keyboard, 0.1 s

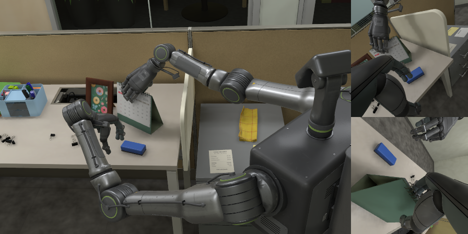R -235 1007 1485, -33 83 46, -69 12 -71, 47, tips 18 23 148, 25 88 149, 5 88 149, -15 89 145, -33 91 130. L -302 1016 1183, 7 100 -4, -40 -1 -92, 66, tips 18 -13 148, 28 -97 149, 8 -97 149, -12 -48 79, -25 -47 71. Camera 1307, -4 61 79, 100 7 0

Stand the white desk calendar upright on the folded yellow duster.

R> a1 r1 s1 x8 middle 0 -2 0
